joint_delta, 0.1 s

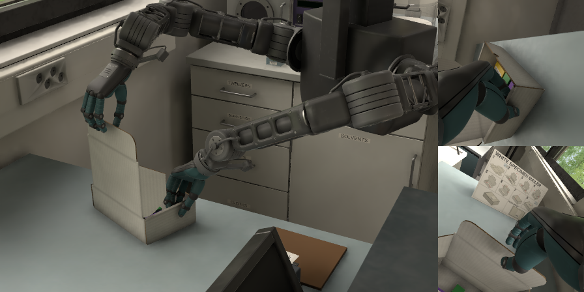R joints 109 38 -95 85 78 -66 42, 671 -156 275, 7 0 -100, 98 17 7, 25, tips 15 28 124, 21 67 125, 4 68 125, -12 68 121. L joints 107 18 -123 96 87 -22 -21, 557 -54 52, 47 4 -88, 7 99 9, 3, tips 15 -35 124, 18 -54 125, 4 -52 125, -12 -50 121. Torso joints 271. Base. Camera 1294 1048 859, -55 -71 -43, -79 62 -1

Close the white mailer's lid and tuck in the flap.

R494504498507494505504501t500498500i500501500m500499500r500500500 L493497497495498503500497t504467484i501520491m501508496r501505498
